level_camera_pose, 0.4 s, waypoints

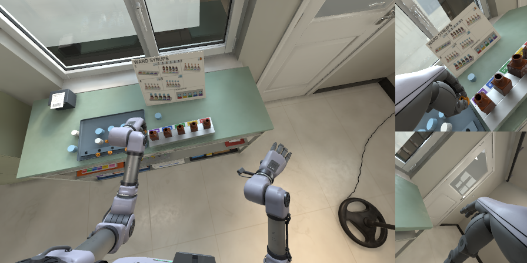R 325 671 142, 42 85 33, 49 -52 70, 96, tips 15 -12 123, 26 105 124, 5 106 125, -16 106 122, -40 102 103. L -288 750 296, 0 100 0, 3 0 -100, 4, tips 15 -37 124, 21 -57 125, 5 -57 125, -12 -43 56, -28 -40 51. Base. Camera 916, 0 93 36, 100 0 0
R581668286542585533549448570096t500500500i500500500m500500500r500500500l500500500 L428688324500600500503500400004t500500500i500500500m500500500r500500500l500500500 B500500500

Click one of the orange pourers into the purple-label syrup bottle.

R581668286541585532549450571096 L434692326500600507503507400000t502488496i499509497m500503499
